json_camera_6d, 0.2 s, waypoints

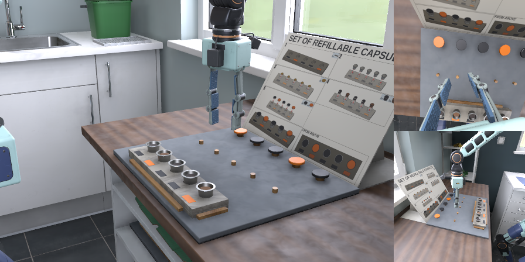R 66 -32 1037, 0 94 34, 77 22 -60, 52. Camera 424, 0 -94 -34
{"arm": {"position": [0.066, -0.032, 1.037], "rotation": [0.637, -0.261, 0.725, 0.771, 0.216, -0.600], "gripper": 0.052}}

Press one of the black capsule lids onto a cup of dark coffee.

{"arm": {"position": [0.110, -0.039, 1.064], "rotation": [0.643, -0.266, 0.718, 0.766, 0.214, -0.607], "gripper": 0.052}}
